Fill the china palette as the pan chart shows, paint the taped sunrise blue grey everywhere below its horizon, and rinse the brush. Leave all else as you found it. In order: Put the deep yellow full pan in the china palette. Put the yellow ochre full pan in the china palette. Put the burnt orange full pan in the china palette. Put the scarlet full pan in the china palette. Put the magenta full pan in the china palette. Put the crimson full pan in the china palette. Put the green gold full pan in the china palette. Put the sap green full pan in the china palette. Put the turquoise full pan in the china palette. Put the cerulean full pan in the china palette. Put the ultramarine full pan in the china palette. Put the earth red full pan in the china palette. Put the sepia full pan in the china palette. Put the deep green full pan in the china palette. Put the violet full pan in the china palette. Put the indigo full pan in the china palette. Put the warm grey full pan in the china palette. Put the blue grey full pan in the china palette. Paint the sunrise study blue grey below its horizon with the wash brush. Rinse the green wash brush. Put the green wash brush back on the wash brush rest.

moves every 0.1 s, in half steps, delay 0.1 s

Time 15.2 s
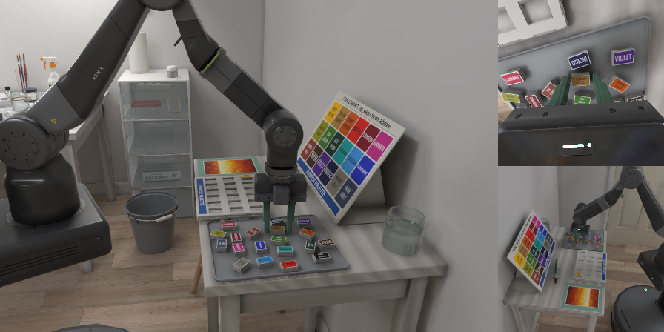C522 R518619443500600500600500500039e457491457

hold
hold
R496496499
R496484499500500500496
R497470504
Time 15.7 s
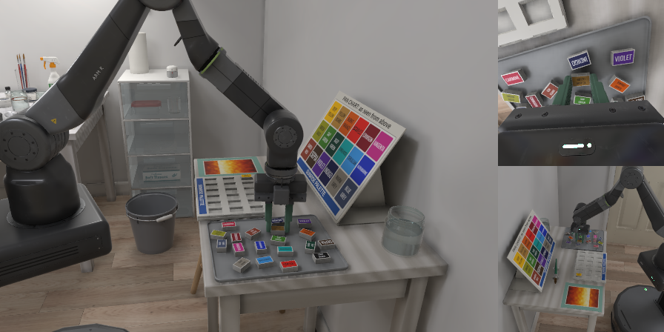C522 R518619443500600500600500500030e457490457

R493456525500498500500
R483454550500496500500
R476468575500494500500
R473488591500492500500
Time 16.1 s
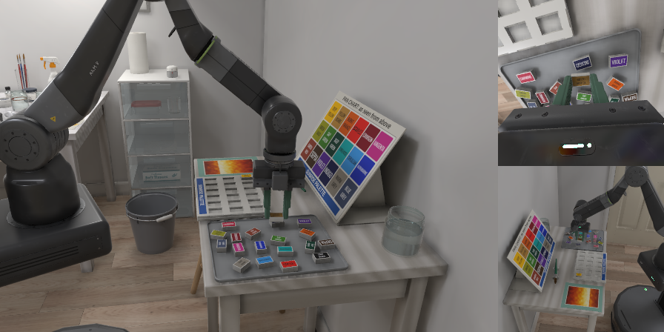C522 R516610450500600500600500502030e450485461

R472498599500492500500
R470498601500494500500
R470498601500494500500
R470498599502494500500
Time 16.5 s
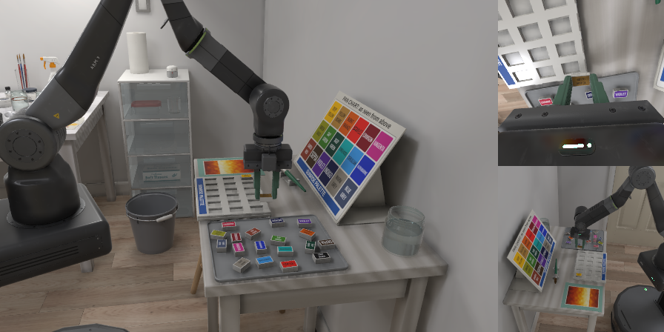C522 R510610471500600499600500507030e446483472

R470500599502494500500
R471500597502494500500
R471502595500494500500
R474506587500494500500
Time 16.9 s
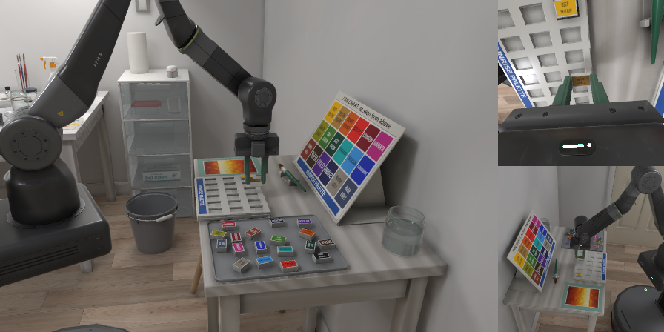C522 R504610492500600500599500512030e442483483

R482514560
R492518531502496500500
R497512510
R498504502
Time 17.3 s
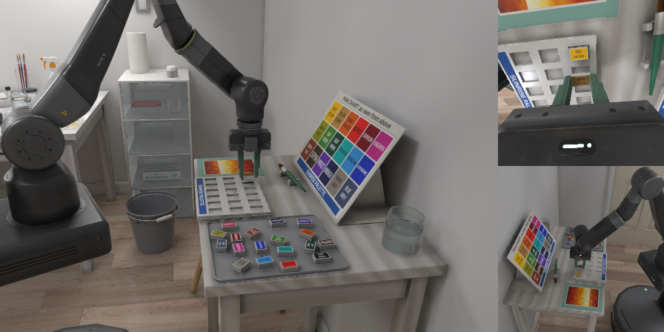C522 R501613503500600500599500515030e442485488

hold
hold
R498504500
R498510500
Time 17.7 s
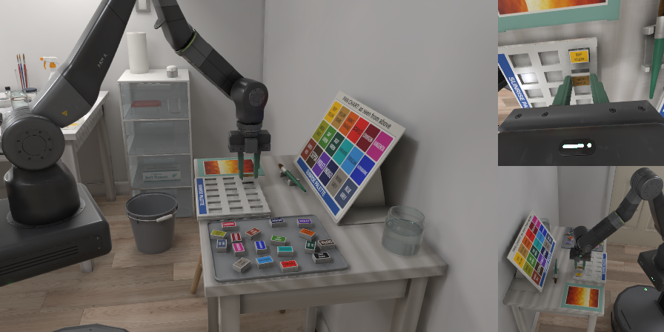C522 R501614503500600500599500515030e442485488

R500516500
R500516498
R498514498500500498500
R498510500500500498510
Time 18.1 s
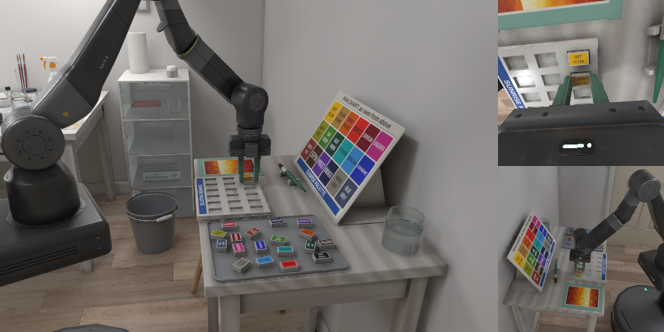C522 R501617503500600500599500515030e444487489

R498504500500500500506
hold
hold
R498498500
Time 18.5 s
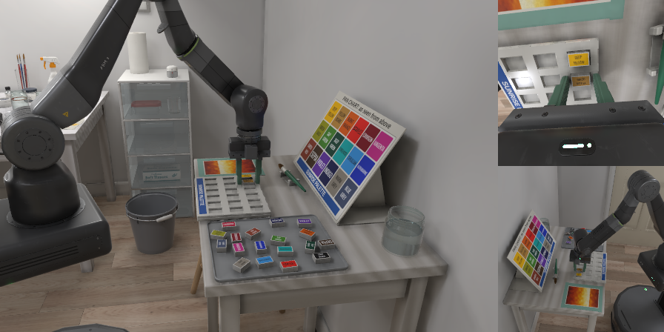C522 R501618503500600500599500515037e444488489

R498482498500502500500
R501466492500506500503
R517456464500516500500
R533458436500526498500
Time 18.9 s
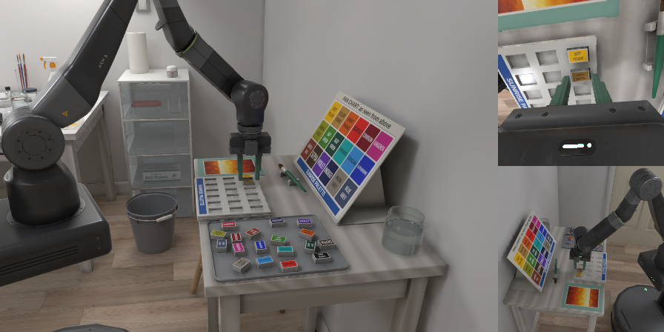C522 R503612500500600500600500510036e442485486

R544474411500530500500
R548490402500532500500
R550500398500532500500
R550498400500532500500
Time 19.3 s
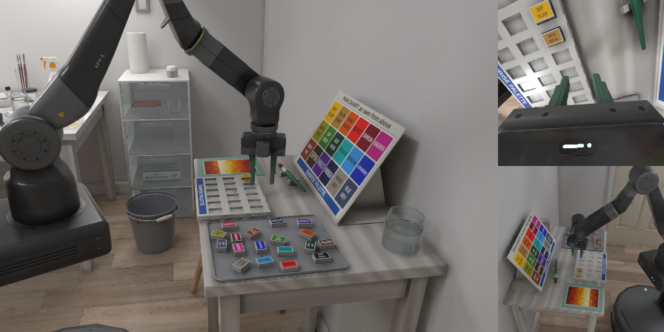C522 R513609480500600500599500486039e447485475

R550498398498532500500
R550498398498532500500
R550498400500532498500
R550500400500530498500
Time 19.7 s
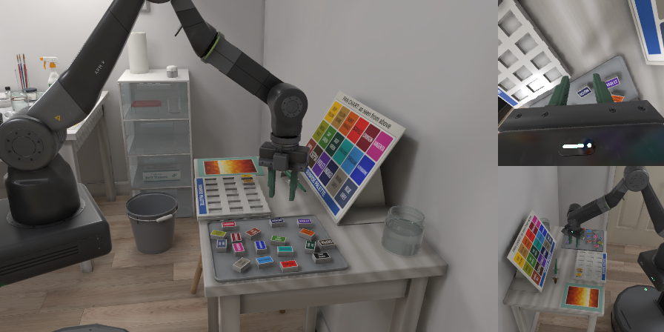C522 R524609458500600500593500463039e455489465

R548502402498530500500
R545506409498530500500
R531516438500522500500
R515524468500514498500
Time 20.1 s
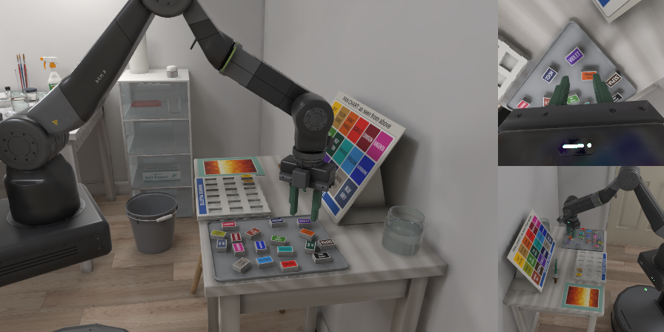C522 R534611440500600500584500445039e462495455

R503518490498508498500
hold
hold
hold
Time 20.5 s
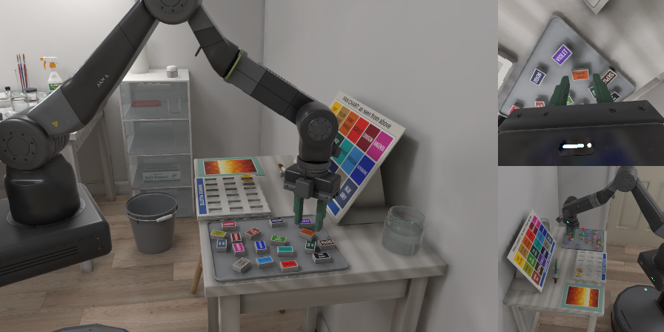C522 R534614439500600500582499442039e463497455

hold
hold
hold
R497498504
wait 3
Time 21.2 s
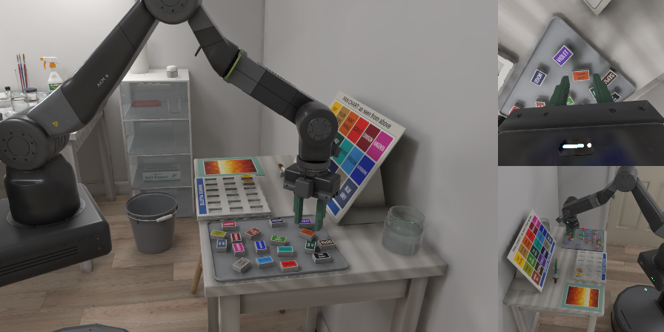C522 R534614439501600500582499442039e463497455

R496502499
R496508499
R498516500
R498522500
R498518500
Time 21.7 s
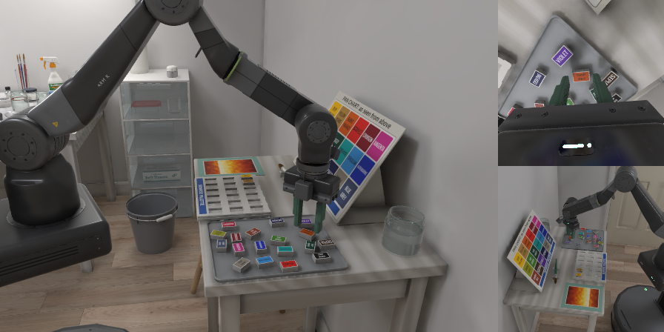C522 R534616439500600500582499442039e465499455

R498512502
R498504502
hold
R498498500500500500487
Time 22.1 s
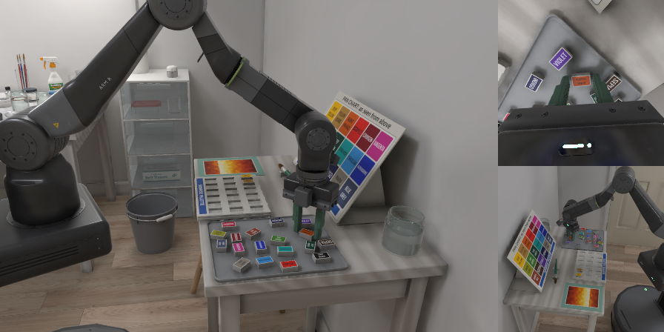C522 R534619439500600500582499442039e465499455

hold
hold
hold
hold
hold
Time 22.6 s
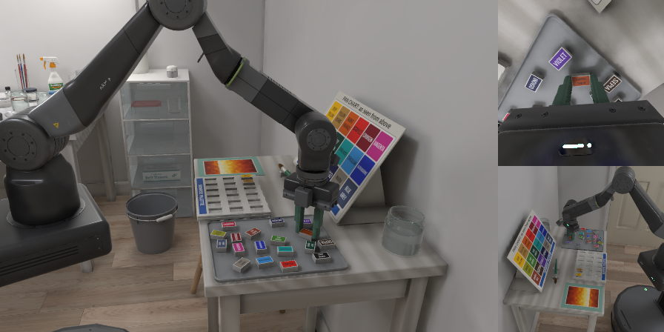C522 R534619439500600500582500442030e465499455

R498496500
R496482499500498500496
R495468505
R485456524500488500500
R471454547500476500500
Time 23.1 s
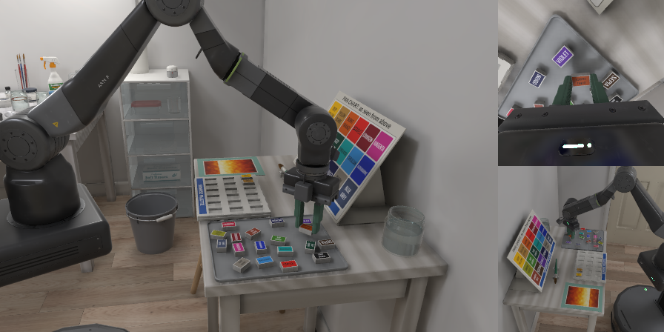C522 R533614441500600500584500446030e462496456

R458468569500468500500
R450486584500466500500
R445498591500468502500
R445498591500468500500
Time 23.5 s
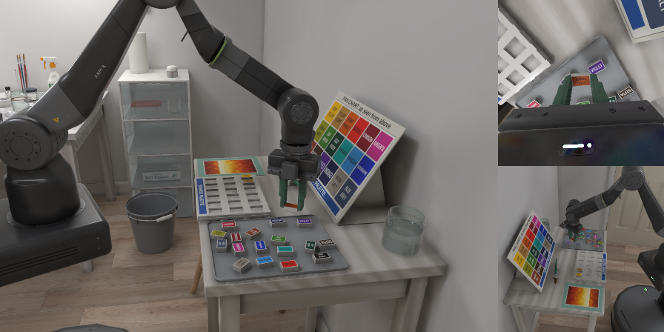C522 R524610458500600499594500467030e455489464

R445498589502466500500
R445498589502466500500
R447500592500468500500
R447500592500468500500
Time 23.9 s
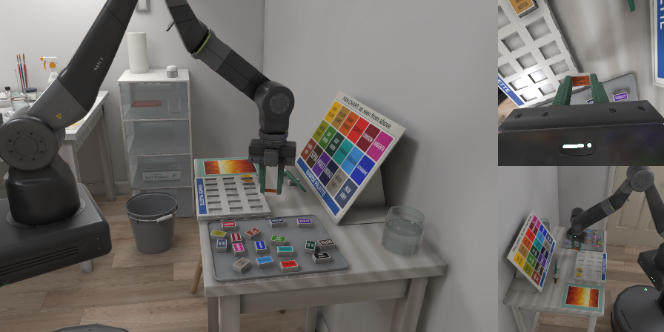C522 R512610477500600500600500491030e447485474

R448500588500468500500
R451504578502470500500
R466514554502478500500
R482520528500486500500
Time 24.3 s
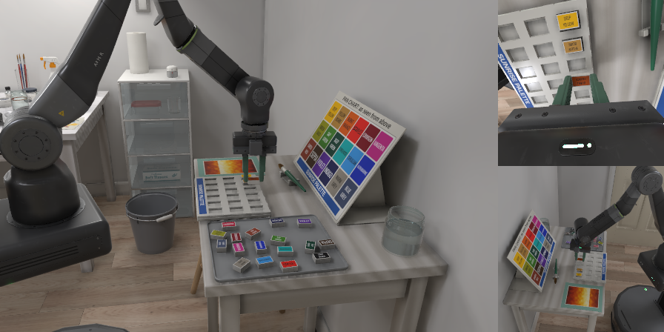C522 R503611493501600500599499512030e442483482

R492514511
R497504504502498500500
hold
R498498498500500500500
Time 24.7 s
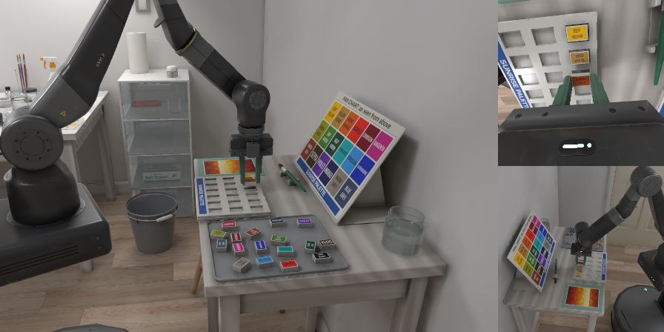C522 R502613494500600500599500515030e443484483

hold
hold
R500504500
R500510500
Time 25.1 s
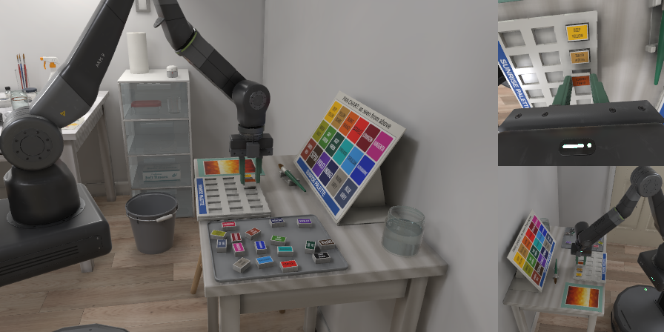C522 R502614494500600500599500515030e443484484

R500514500
R498516498
R498514498
R498510500500500500510
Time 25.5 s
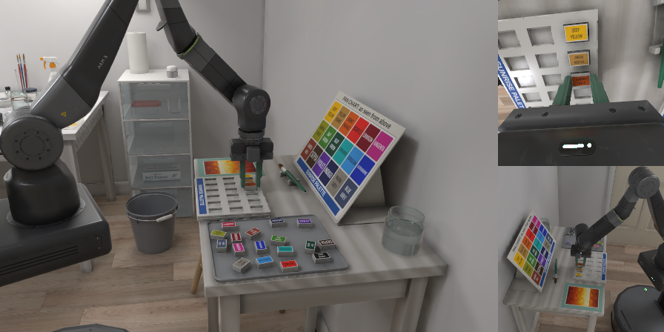C522 R503617494500600500599500515030e445486484

R498506500500500500506
hold
R498500500
hold
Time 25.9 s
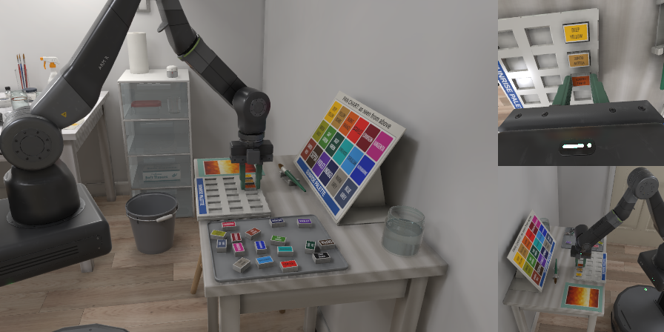C522 R502618494500600500599500515036e445487485

hold
R498496500
R498484500
R501470494500500500503
R506458469
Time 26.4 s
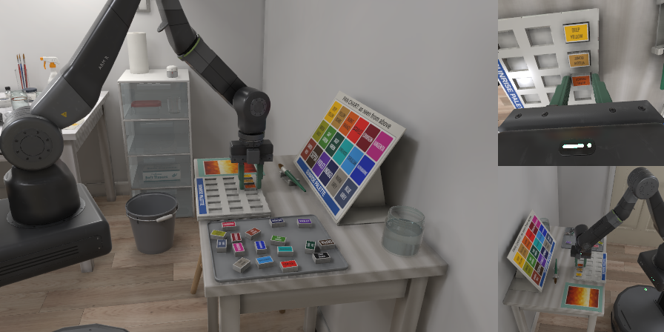C522 R503616494500600500599500515036e444485484

R510456439500498500500
R516470415
R519490404500496500500
R522498398
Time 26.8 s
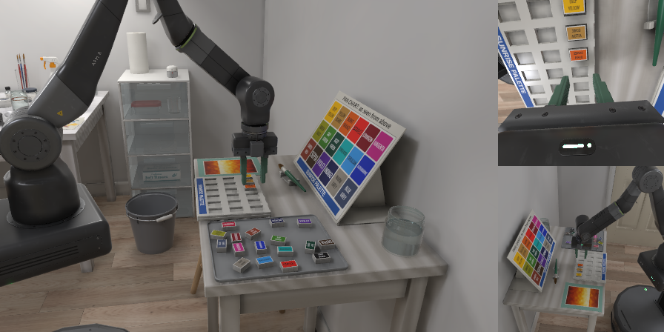C522 R505609481500600500599500516039e443482474

R522498398
R520498398500498500500
R520500398498496500500
R520500398498496500500
